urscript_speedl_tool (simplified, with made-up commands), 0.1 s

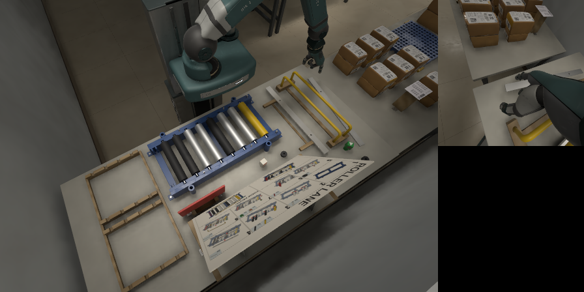R 415 805 846, -31 87 38, 82 45 -36, 32, tips 20 37 124, 25 129 111, 5 40 64. Base. Camera 902, -3 90 44, 100 3 0

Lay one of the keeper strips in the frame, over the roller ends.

speedl(in_tool([0.000, 0.000, 0.000, 0.00, 0.00, 0.00]), a=5)
rq_move(169)
set_thumb([0.000, 0.000, 0.000])
set_index([0.000, 0.000, 0.000])
set_middle([0.000, 0.000, 0.000])
set_base([0.135, 0.001, 0.17])
